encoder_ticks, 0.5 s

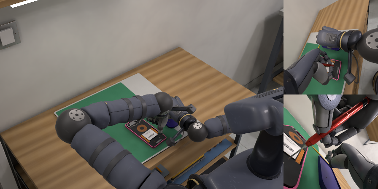R joints 65 28 -93 109 -23 -74 80, 608 -21 835, 77 -5 -64, 62 31 72, 0, tips 35 65 102, 21 42 64, 5 40 64, -10 38 59, -22 38 55. L joints 107 32 -108 116 71 -64 65, 479 54 854, -12 11 -99, -90 41 16, 0, tips 18 -36 106, 19 -57 108, 6 -45 62, -10 -43 56, -22 -42 51. Torso joints 560. Base. Camera -283 470 1796, 69 -31 -66, -39 -92 2
2787,2365,987,3288,1781,1202,2962,0,35,65,102,21,42,64,5,40,64,-10,38,59,-22,38,55,3262,2411,817,3373,2861,1318,2788,0,18,-36,106,19,-57,108,6,-45,62,-10,-43,56,-22,-42,51,560,0,0,2048

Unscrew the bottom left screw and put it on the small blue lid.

2786,2364,986,3286,1779,1202,2963,0,34,65,102,21,42,65,5,40,64,-10,38,59,-22,37,55,3190,2463,881,3268,3156,1443,1951,0,19,-43,102,20,-52,105,6,-45,62,-10,-43,57,-21,-42,51,561,0,0,2048
